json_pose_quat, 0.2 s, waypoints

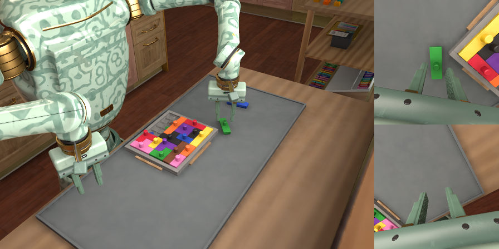R 434 -302 917, 0 0 -100, -35 -94 0, 34. L 531 167 856, -1 0 -100, -88 -47 1, 34. Base. Camera 929 -578 1491, -47 63 -62, 82 57 -3
{"right": {"position": [0.434, -0.302, 0.917], "rotation": [0.001, -0.984, 0.179, 0.002], "gripper": 0.034}, "left": {"position": [0.531, 0.167, 0.856], "rotation": [0.003, 0.856, -0.516, -0.005], "gripper": 0.034}, "base": [0.000, 0.000, 0.000]}

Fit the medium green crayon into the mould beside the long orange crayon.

{"left": {"position": [0.532, 0.166, 0.851], "gripper": 0.030}}
